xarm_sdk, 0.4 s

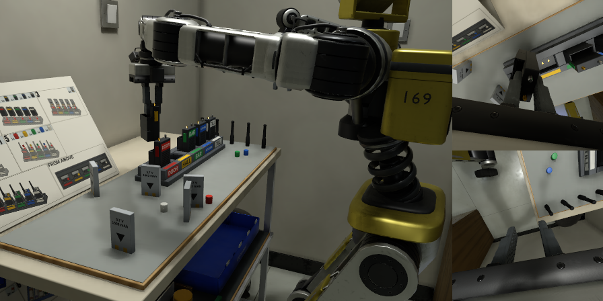R 351 -334 1039, 0 0 -100, 100 10 0, 36. L 566 51 990, 1 1 -100, -48 -88 -1, 19. Base. Camera -106 835 1180, 47 -84 -28, -87 -50 4
right.set_servo_cartesian([350.8, -334.2, 1039.4, 179.9, 0.1, 95.5])
right.set_gripper_position(280)
left.set_servo_cartesian([566.1, 51.4, 990.0, -179.5, -0.1, -28.7])
left.set_gripper_position(149)
base.move(0.0, 0.0, 0.0)

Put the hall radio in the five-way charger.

right.set_servo_cartesian([350.7, -334.2, 1039.4, 179.9, 0.1, 95.5])
left.set_servo_cartesian([528.2, 10.6, 973.1, -179.6, -0.1, -73.1])
left.set_gripper_position(0)
